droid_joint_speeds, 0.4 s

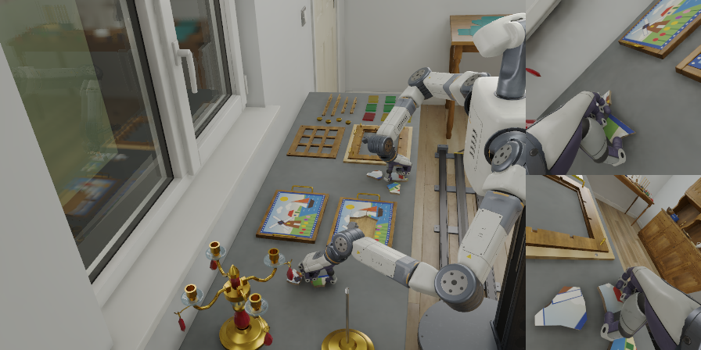R joints 56 65 -93 116 72 -102 -163, 304 -368 4, 0 1 -100, -78 -63 -1, 30, tips 16 16 108, 16 79 108, 6 44 72, -10 40 64, -21 39 58. L joints 35 44 -52 96 37 -54 29, 580 217 5, 0 0 -100, -96 28 0, 30, tips 16 -16 108, 16 -78 109, 6 -43 73, -10 -40 64, -21 -39 58. Torso joints 665. Base. Camera 473 1370 1126, 17 -83 -53, -98 -15 -9

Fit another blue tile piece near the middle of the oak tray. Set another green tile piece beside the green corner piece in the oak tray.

[0.01, 0.02, 0.01, 0.02, 0.01, -0.01, 0.00, 0.84, 0.000, 0.000, 0.000, 0.000, 0.000, 0.000, 0.000, 0.000, -0.010, 0.000, 0.000, -0.010, 0.000, 0.003, -0.004, 0.00, 0.00, 0.00, 0.00, 0.00, 0.00, 0.00, 0.85, 0.002, -0.005, -0.002, 0.003, 0.006, -0.002, 0.000, 0.000, -0.007, 0.000, 0.000, -0.006, 0.000, -0.004, -0.004, 0.000, 0.000, 0.000, 0.000]
